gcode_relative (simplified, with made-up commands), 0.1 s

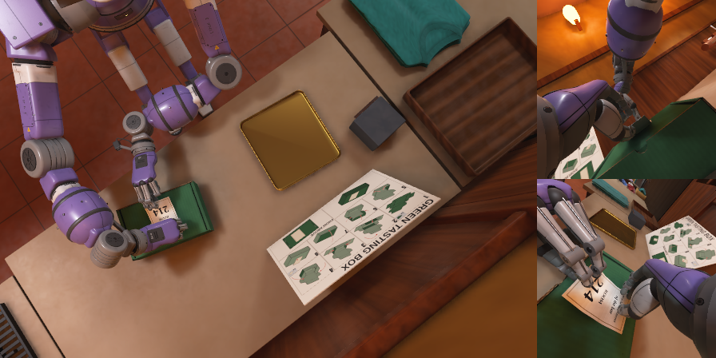R 627 -201 92, 1 0 -100, 20 98 0, 18, tips 15 30 125, 23 63 125, 6 63 126, -10 40 66. L 537 -202 118, 81 -18 -56, -52 23 -82, 21, tips 15 -29 124, 24 -64 125, 6 -65 125, -10 -40 66. Base. Camera 789 25 1179, -13 8 -99, 52 85 0

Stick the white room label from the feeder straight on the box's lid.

T1 G91 G1 X0.0 Y0.0 Z0.0 A0.0 B0.0 C0.0 S22.7
T2 G91 G1 X-0.6 Y0.2 Z-0.2 A0.1 B1.0 C0.0 S21.0
